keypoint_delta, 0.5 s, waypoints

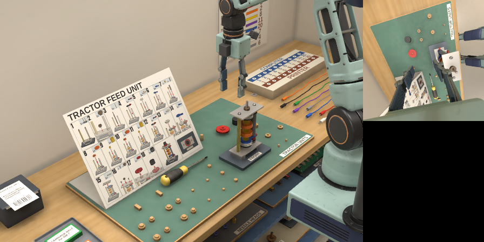R 141 726 1407, 0 100 -1, 71 -1 -70, 61. Base. Camera 1748, -2 52 86, 100 4 0

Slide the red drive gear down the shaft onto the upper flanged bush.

R476646558498500501498501500
